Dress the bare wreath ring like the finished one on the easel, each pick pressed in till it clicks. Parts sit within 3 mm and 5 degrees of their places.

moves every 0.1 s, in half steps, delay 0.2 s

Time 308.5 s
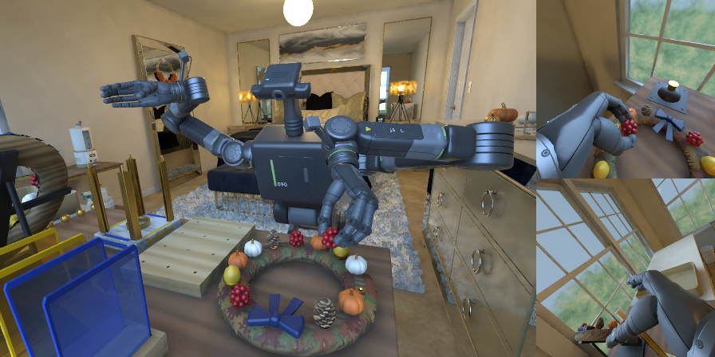C515 R405489441466518408406485531096t515488623i521606624m504606625r487607622l472604602e407511539 L529556358453582467442500582027t515476624i524435625m506434625r490457556l478458551e614526392

L536542482
L519538493e514512509
L507528496e506506504
L502512499
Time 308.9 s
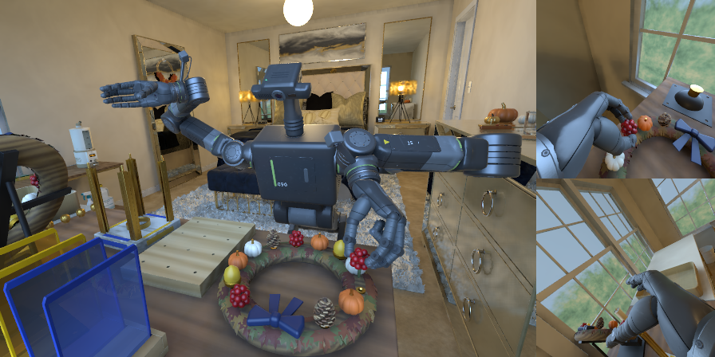C515 R405489441466519408406485531096t515488623i521606624m504606625r487607622l472604602e407511539 L538564352455582464437500578027t515476624i524435625m506434625r490457556l478458551e621532395

L501504502
hold
hold
hold
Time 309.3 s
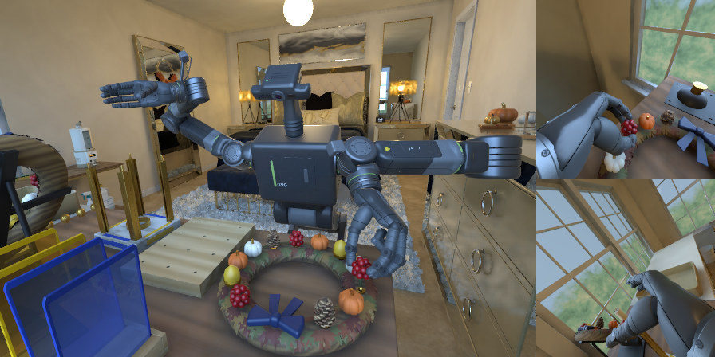C515 R405489441466519408406485531096t515488623i521606624m504606625r487607622l472604602e407511539 L539567352455582464437500578027t515476624i524435625m506434625r490457556l478458551e622533396

hold
L499498503
hold
hold
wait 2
